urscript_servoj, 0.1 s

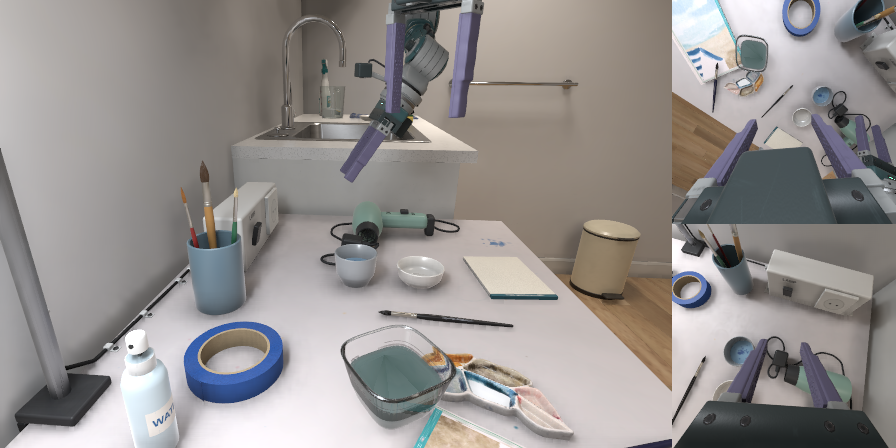R joints -45 37 -28 129 -32 -70 -90, 150 -264 912, 46 -31 -83, -56 -83 0, 48. L joints 66 0 -86 99 66 -97 97, 237 -47 1038, 0 0 -100, 0 -100 0, 80. Torso joints 727. Camera 612 234 1057, -61 -71 -34, -76 65 1
servoj([-0.7801, 0.6516, -0.4830, 2.2476, -0.5639, -1.2151, -1.5724]) # right
rq_move(102) # right
servoj([1.1458, 0.0066, -1.5084, 1.7333, 1.1587, -1.6914, 1.6878]) # left
rq_move(0) # left
set_torso([0.727])

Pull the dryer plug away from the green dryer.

servoj([-0.7888, 0.6435, -0.4719, 2.2544, -0.5632, -1.2128, -1.5860]) # right
servoj([1.1487, 0.0067, -1.5067, 1.7361, 1.1623, -1.6939, 1.6900]) # left
set_torso([0.721])
